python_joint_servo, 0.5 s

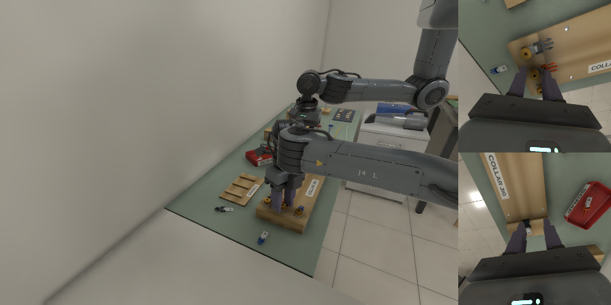R joints -11 13 -32 117 25 -102 99, 312 -131 924, 0 0 -100, 100 1 0, 36. L joints -18 3 -10 108 -49 -90 -148, 281 137 857, 0 0 -100, -48 -88 0, 34. Torso joints 585. Base. Camera 139 614 1279, 48 -74 -47, -85 -53 -4
right.servo_j([-0.186, 0.226, -0.567, 2.037, 0.428, -1.779, 1.736])
right.gripper.move(0.036)
left.servo_j([-0.312, 0.052, -0.182, 1.889, -0.864, -1.579, -2.588])
left.gripper.move(0.034)
torso.move(0.585)
base.move(0.000, 0.000, 0.000)

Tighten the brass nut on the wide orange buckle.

left.servo_j([-0.364, -0.096, -0.083, 2.030, -0.864, -1.729, -2.739])
